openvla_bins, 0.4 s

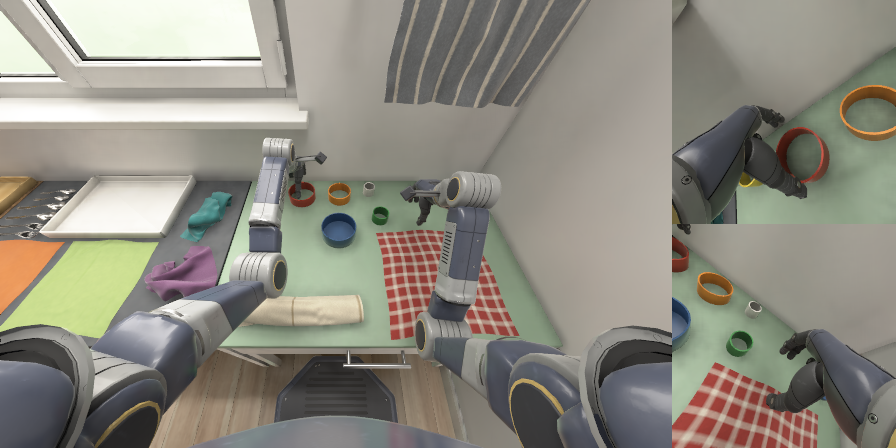R 232 -41 643, 0 55 83, 0 -83 55, 65, tips 14 7 124, 24 87 126, 6 87 126, -10 40 66, -22 39 60. L -126 -144 793, 0 61 80, 0 80 -61, 96, tips 15 12 123, 24 -106 124, 7 -107 125, -10 -40 66, -21 -39 60. Base. Head 0 53. Camera 1419, 0 -60 -80

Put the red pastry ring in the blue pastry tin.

128 128 128 128 128 128 174 128 128 128 128 128 128 128 128 128 128 128 128 128 128 128 128 136 138 128 128 128 255 128 128 128 128 128 128 128 128 128 128 128 128 128 128 128 128 128 128 128 128
